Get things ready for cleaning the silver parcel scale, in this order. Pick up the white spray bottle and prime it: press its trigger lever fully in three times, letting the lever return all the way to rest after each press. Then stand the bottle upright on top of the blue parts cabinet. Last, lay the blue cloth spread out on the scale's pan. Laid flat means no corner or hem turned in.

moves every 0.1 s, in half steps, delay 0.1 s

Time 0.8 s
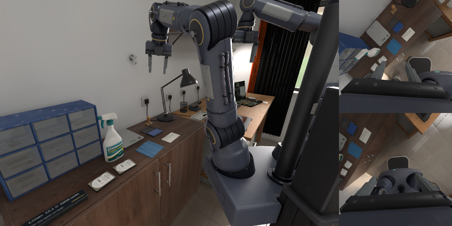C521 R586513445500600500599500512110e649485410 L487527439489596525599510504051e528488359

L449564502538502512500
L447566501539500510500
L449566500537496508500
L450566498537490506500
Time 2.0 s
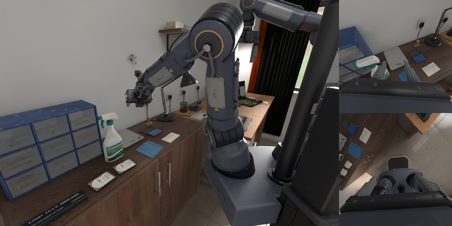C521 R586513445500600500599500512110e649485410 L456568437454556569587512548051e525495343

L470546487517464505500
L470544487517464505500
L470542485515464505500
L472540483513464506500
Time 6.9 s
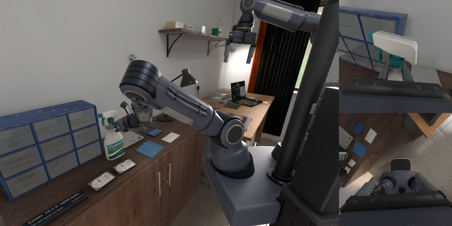C521 R582514447493600502598507520110e650485410 L425592437414535537539500592031e484522356

R467510527510472526500 L539450547502534502500
R466508525510472526500 L539458557500536502500
R466508525510470524500 L539460559500538502500
R467508525510470524500 L541460559502540502500
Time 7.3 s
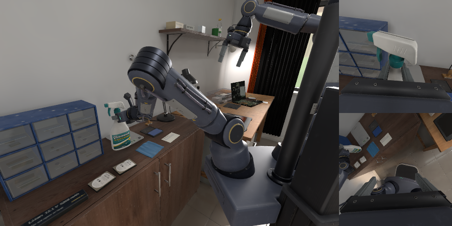C521 R575516453475597505589521540110e653485411 L432583447425535556560500580031e491514354

R468508523510472526500 L544460554502540502500
R468506523510472528500 L550460553500540502500
R468506523508472526500 L553460549500540502500
R468506523508472526500 L553460547502538500500
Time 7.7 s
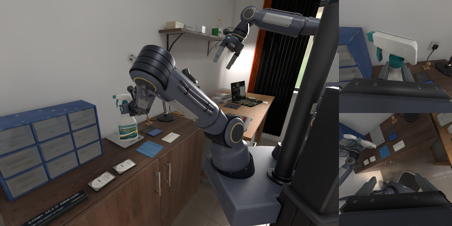C521 R567518459455589504572534561110e656486414 L443575460447535577582500557031e493514350

R468506523510472526500 L553460545502538500500
R468506523510472526500 L560458544502540502500
R470506523508472524500 L564460539502540502500
R468506521508472526500 L569460536502540500500
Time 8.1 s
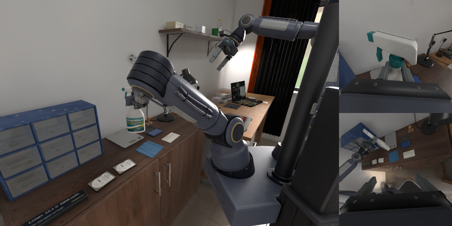C521 R560520464441581499554539575110e657487417 L453569468467535588594500535031e492517348

R468504521510472526500 L572458530502538500500
R470506521510472526500 L578456529502540500500
R472504522510472526500 L579458525502540500500
R470504521508472526500 L584458522502540502500
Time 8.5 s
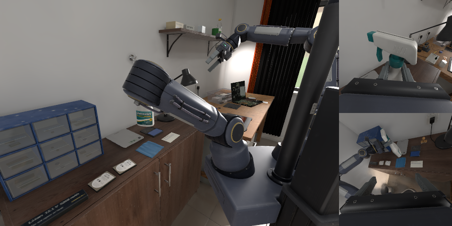C521 R553521469429570491530542586110e656490425 L468562475494534594600499507031e489521346

R470504519508472526500 L588458517502538502500
R470504519510472526500 L597456514500540500500
R472504520510472526500 L598456510500540500500e489506518
R470504519510470526500 L602454507502540500500e488506522
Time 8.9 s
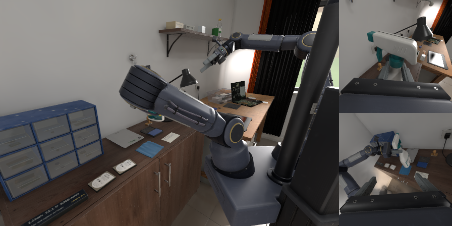C521 R547522473421557479504539592110e654495434 L486554479520535591598500478031e486524348

R470506519508470526500 L605456503502538500500e488504524
R472504520508472524500 L608456500502538498500e485504528
R474504520510472524500 L610456496502540498500e487502532
R475504518510472524500 L608458494502538500500
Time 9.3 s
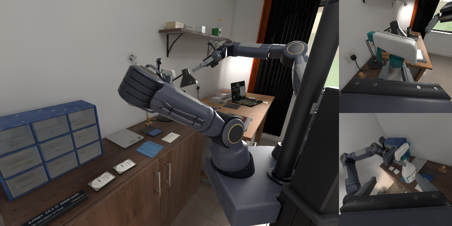C521 R540524478418545465478531592110e649504446 L508546480545534582588499452031e484524352

R477506514506474523500 L602460495502536500500
R484502510505482517500 L578466495502528500500
R491502507504488513500 L552476494502518500500
R496498499 L525486494500508500500
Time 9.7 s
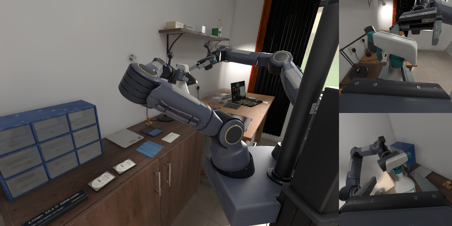C521 R536525482418535454460522589110e642514455 L526539479563534570575500433031e482524360

R500500498
hold
hold
hold
hold
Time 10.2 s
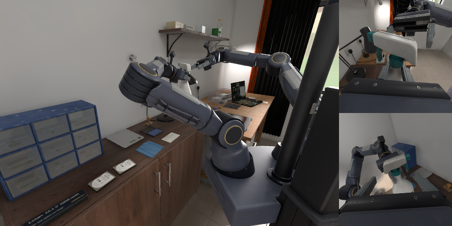C521 R535525482419534453458521588110e640516456 L528539479564534568573500432031e482524361

R505496497
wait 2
R505498497
hold
R503498496
R495500493
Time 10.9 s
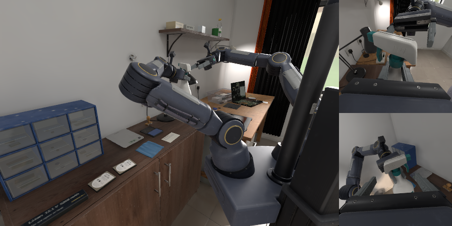C521 R535525482419534453458521588110e641515456 L528539479564534568573500432031e482524361

R486504488500502500500
R473512479
R462516471502504500500
R456518470
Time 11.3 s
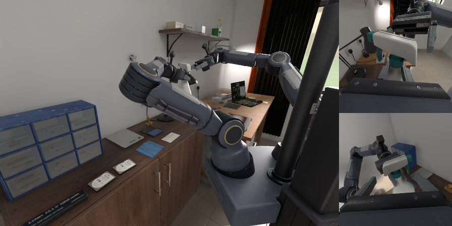C521 R531526479418534454459521589110e639515456 L528539479564534568573500432031e482524361

R460516473
R471512479
R484508487
R495502491
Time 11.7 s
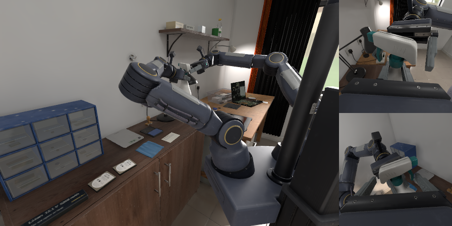C521 R523530474418535455460521589110e635516455 L528539479564534568573500432031e482523361

hold
hold
R502498498500500500460
hold
R502498498
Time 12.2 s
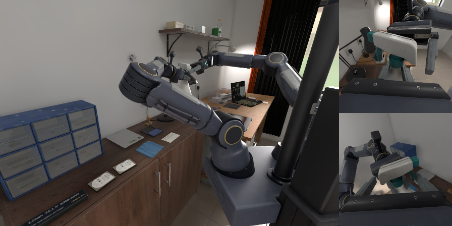C521 R522530474418534455460521589110e635515455 L528539479564534568573500432031e482523361

hold
R503496492500500500500
R504496499
hold
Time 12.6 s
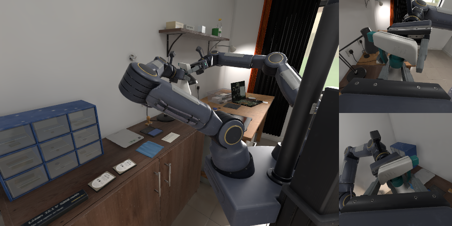C521 R522530474418535455460521589078e635515455 L527538479564534569573500432031e482524361

hold
hold
R502496498502500500532
hold
hold
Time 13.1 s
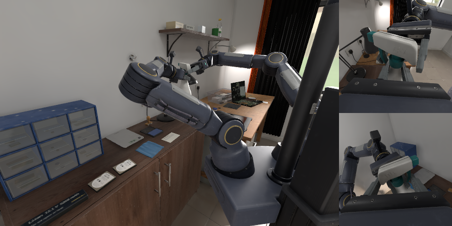C521 R522530474418535455460521589078e635515455 L528538479564534569573500432031e482524361

L503498496500500500500
R505498495
hold
hold
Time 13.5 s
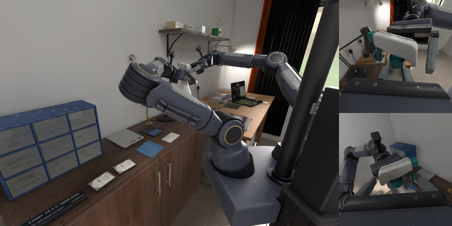C521 R522530474418535455460521589110e635515455 L528539479564534569573500432031e482524361

R502500498500500500460
hold
R503498496
hold
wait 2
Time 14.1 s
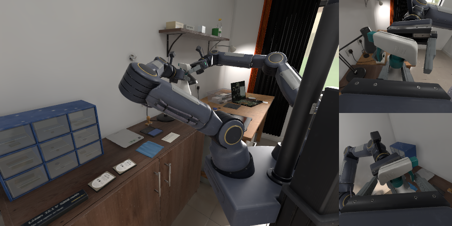C521 R522530474418535455461521589098e635515455 L528539479564534569573500432031e482524361

hold
hold
R504496501502500502532
hold
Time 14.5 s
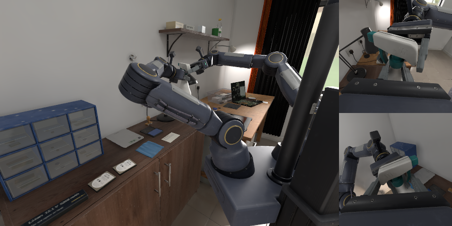C521 R522530474418535455460522589078e635515455 L527538479564534569573500432031e482524361

hold
hold
hold
hold
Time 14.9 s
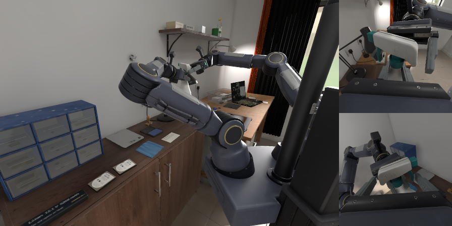C521 R522530474418535455460521589110e635515455 L528539479564534569573500432031e482524361

R503500496500500500460
hold
R503498496
hold
hold
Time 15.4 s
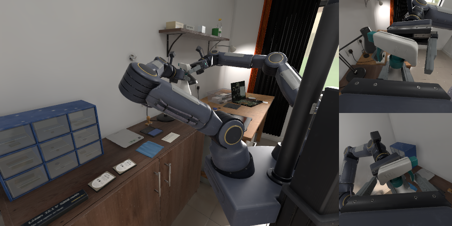C521 R522530474418535456461521590094e635515455 L528539479564534569573500432031e482524361

hold
hold
hold
R504496501502500502532
hold
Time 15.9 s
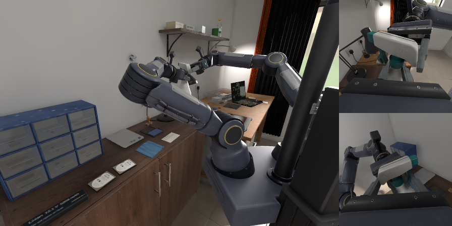C521 R522530474418535455460522589078e635515455 L527538479564534569573500432031e482524361

hold
hold
hold
hold
hold
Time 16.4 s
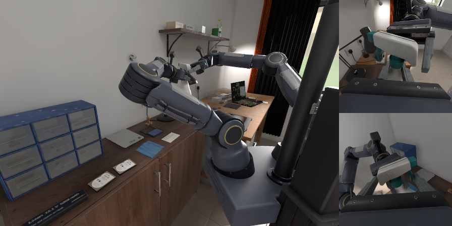C521 R522530474418535455460521589107e635516455 L528539479564534569573500432031e482524361

hold
hold
R503498496
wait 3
R514494502
R527488510
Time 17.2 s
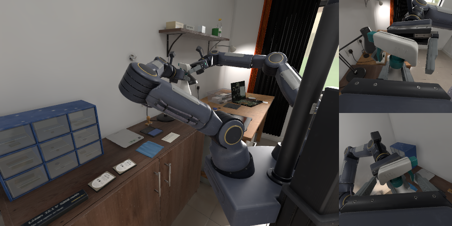C521 R523530474418535455460521589110e635515455 L527539479564534569573500432031e482524361

R547480522 L495492495502498500500
R562476531 L481488493500494500500
R579474539 L450482486500484500500
R585478540 L420474479500476498500
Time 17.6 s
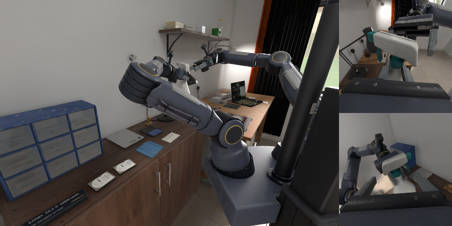C521 R532526480417535455460521589110e640515455 L524538478562535570575499434031e482523360

R585486540 L399470473502470500500
R579492539 L391468472500468500500
R562498531 L387466471500468500500
R540500517 L387466471500468500500
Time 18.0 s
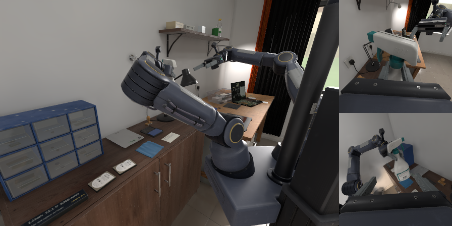C521 R549524489417535455460521589110e649515457 L503533473546535582588499452031e487522349

R519498505 L386466469502466500500
L382466466500464500500
R504498499 L386466467500466498500
L386466469500466498500
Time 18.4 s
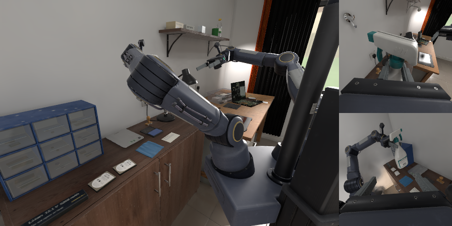C521 R552524490418535455460521589110e651515457 L478527467524536590597499474031e493519343

L388466469502466500500
L382464466502466500500
L384468465500466500500
L385468463500464500500
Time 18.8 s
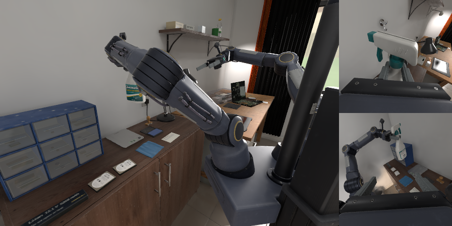C521 R552524490418535455460521589110e651515457 L454521461503535593600498497031e496515342

L387470459500460502500
L388472455500460502500
L388474455500460500500
L389478457500460500500
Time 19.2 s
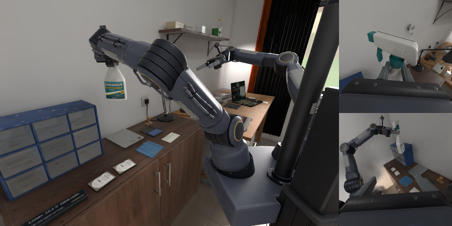C521 R552524490418535455460521589110e651515457 L427516452475537590596499527031e499510347

L385484461500458500500
L386490465500458500500
L388494469500458500500
L383496471500458502500
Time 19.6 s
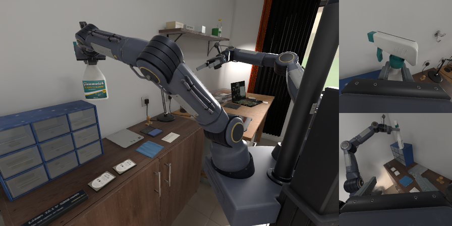C521 R552524490418535455460521589110e651515457 L406514446453537580586498551031e497508353

L391500474500460502500
L397502475500462500500
L422508479500472500500
L452516486500482502500
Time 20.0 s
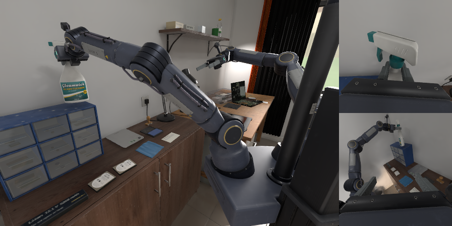C521 R552524490418535455460521589110e651515457 L383516440433538564569499573031e490511364

L481518491502490502500
L499512496
L506504499
hold
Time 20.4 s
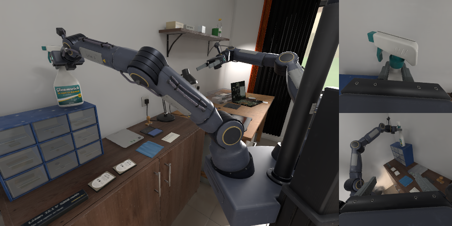C521 R552524490418535455460521589110e651515457 L378520439429537560564499577031e488514367

L504496499500500500500
hold
hold
L504496499
L504500499
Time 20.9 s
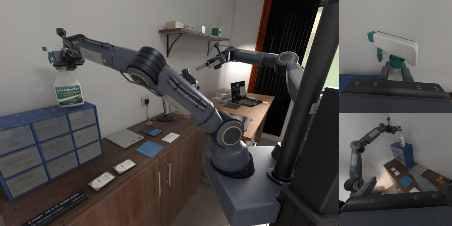C521 R552524490418535455460521589110e651515457 L378521439429537560564499577031e488514367

L505504497
L505504497
L505502497
L505506497
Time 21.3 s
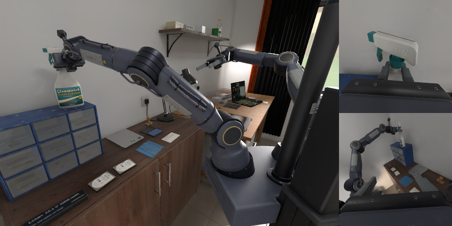C521 R552524490418535455460521589110e651515457 L378522440429537560564499577031e488514366

L503510496
L502496498
hold
hold
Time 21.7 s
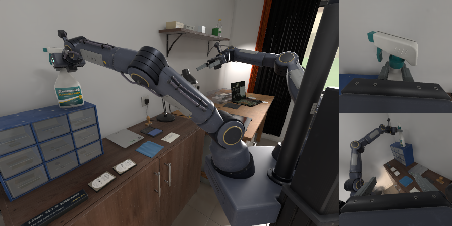C521 R552524490418535455460521589110e651515457 L378522440429537560564499577031e488514366

hold
hold
hold
L505494497
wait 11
L505496497500500500519
hold
hold
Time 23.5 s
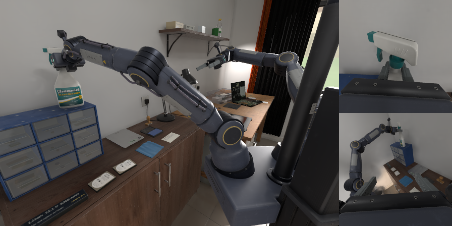C521 R552524490418535455460521589110e651515457 L378522440429537560564499577031e488514366

hold
hold
L500502498
L502500498
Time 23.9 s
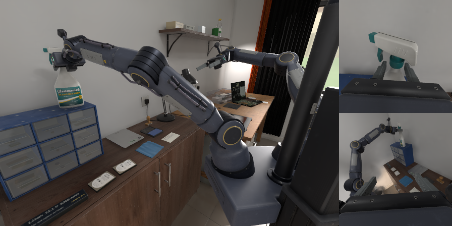C521 R552524490418535455460521589110e651515457 L378521439429537560564499577050e488514367

L509498493
L519496485
L535492469
L552490454
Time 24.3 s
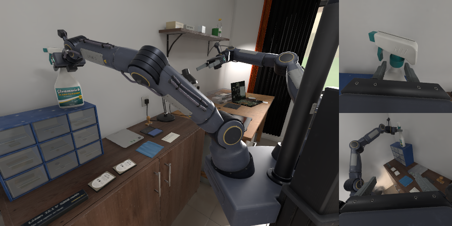C521 R552524490418535455460521589110e651515457 L380522439429537560564499577050e489513365

L571494449498500498500
L581502451495500493480
L586512457493500491500
L587522464492498489500
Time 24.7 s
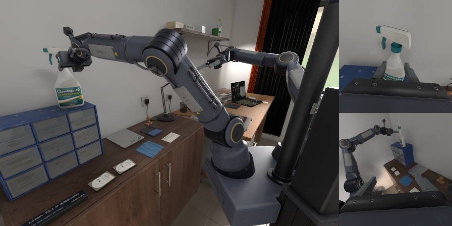C521 R552524490418535455460521589110e651515457 L392521429429539559564499577050e502503356

L586530472490498486500e573460488
L589538478488498484500e564474482
L590548482487498482500e558480483
L582566495487496482500
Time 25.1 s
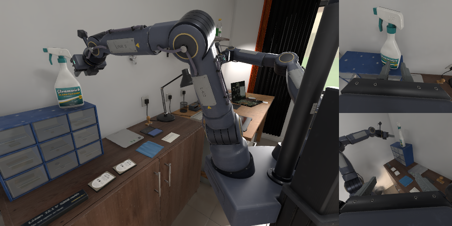C521 R552524490418535455460521589110e650515457 L409527423432549555562499578030e517495352

L567580509489496482500
L560592520489496482500
L557598524487496482500
L555598525487494482500
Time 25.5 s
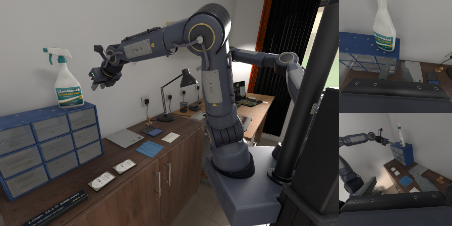C521 R552524490418535455460521589110e650515457 L424544425438562548560498580030e525491355

L555598525487494482500
L555596525489494482500
L555596523489496482500
L555596523489496482500
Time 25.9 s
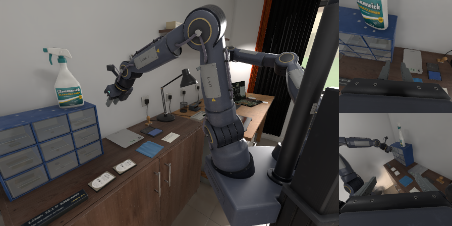C521 R552524490418535455460521589110e650515457 L434564430445573539556498583030e525488365

L557598526487496482500
L555596525486498484500
L555596525486500484500
L557596526489500482500
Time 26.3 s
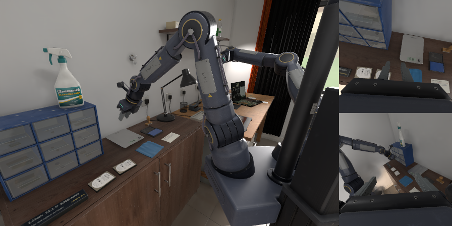C521 R552524490418535455460521589110e651515457 L445585436454583531554499584030e523488380

L557596526489500482500
L555594525489500482500
L557594526489500482500
L555592523488500484500
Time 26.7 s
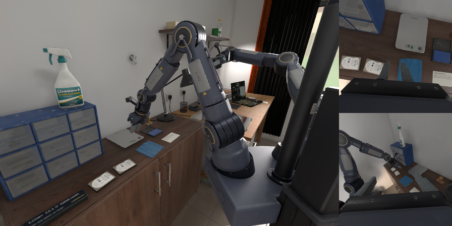C521 R552524490418535455460521589110e651515457 L456606441465591523554499584030e518492398

L551592523488500484500
L542588517492500487500
L528578513495500491500
L515568505
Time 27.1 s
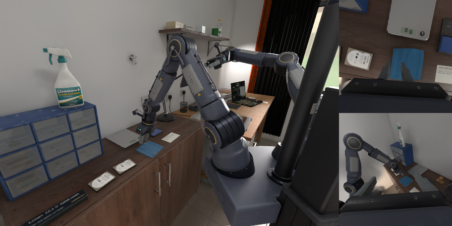C521 R552524491418535455460521589110e651515457 L466625446475596516553500585030e513501413

L506556501
L502538498500500500500
L502524498
hold
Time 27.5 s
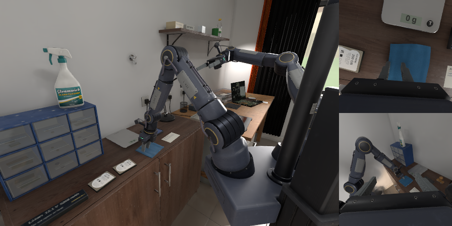C521 R552524490418535455460521589110e651515457 L468637447477596515553500585030e508509420

hold
hold
L502498498
L502500498
L503504496
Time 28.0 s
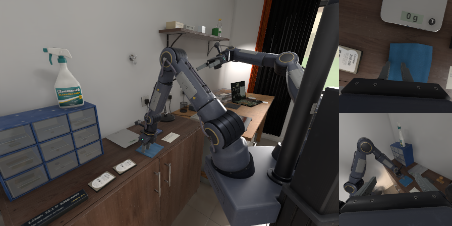C521 R552524490418535455460521589110e651515457 L468639447477596515553500585030e507510421

L501506494
L501508494
L501508494
L503508496
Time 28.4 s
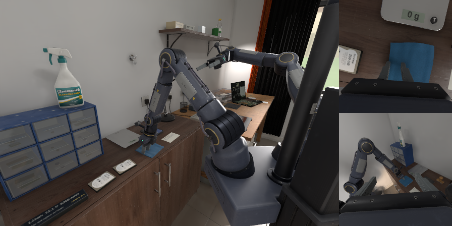C521 R552524490418535455460521589110e651515457 L468640446477596515553500585030e506511421

L503508496
L502498498
hold
hold
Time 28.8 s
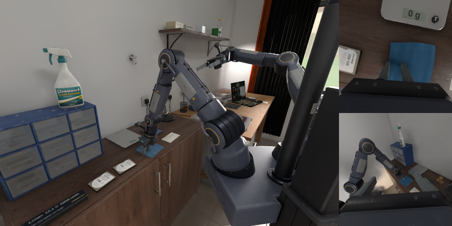C521 R552524490418535455460521589110e651515457 L468641446477596515553500585030e505511421

hold
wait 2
L500500498500500500490
L500500498500500500490
L503502496500500500490
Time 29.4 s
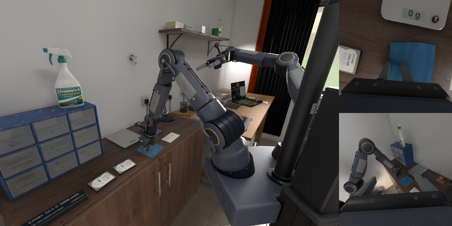C521 R552524490418535455460521589110e651515457 L468641446477596515553500585030e506511421

L503502496500500500490
L505502497500500500490
L505500497500500500490
L503500496500500500490
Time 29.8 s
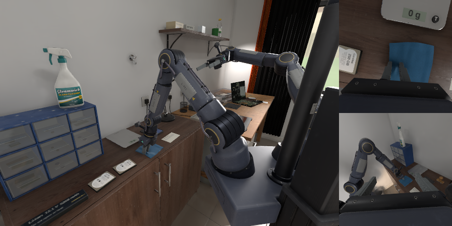C521 R552524490418535455460521589110e651515457 L468641446477596515553500585020e505511421

L502502498
L502502498500500500495
L502498500500500500495
L504488501
